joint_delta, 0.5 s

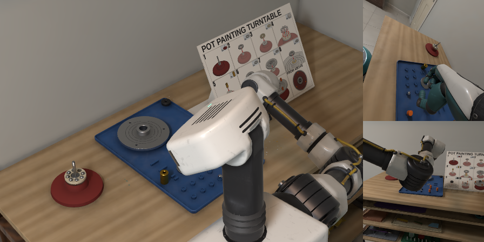R joints 25 60 96 89 -86 -46, 474 -426 852, 0 0 -100, 56 83 0, 10, tips 17 29 106, 17 65 108, 7 44 74, -10 40 66, -21 39 59. Torso joints 245. Base. Camera -365 501 1930, 58 -54 -62, -68 -73 0

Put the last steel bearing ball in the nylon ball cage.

R464413430419533411500t500500500i500500500m500500500r500500500l499500500 B500500500
